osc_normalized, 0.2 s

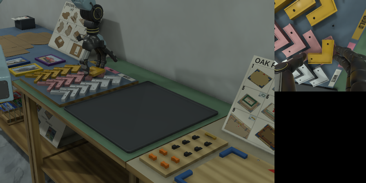R 603 493 57, 2 2 -100, 86 50 2, 88, tips 0 -57 176, 30 55 178, 0 55 178, -30 125 157. Base. Camera 117 -1204 693, 36 85 -40, 92 -39 1

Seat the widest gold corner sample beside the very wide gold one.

[0.005, 0.000, -0.021, 0.000, 0.000, 0.000, -0.17, 0.000, 0.000, 0.000, 0.000, 0.000, 0.000, 0.000, 0.000, 0.000, 0.000, 0.000, 0.000, 0.000, 0.000, 0.000]
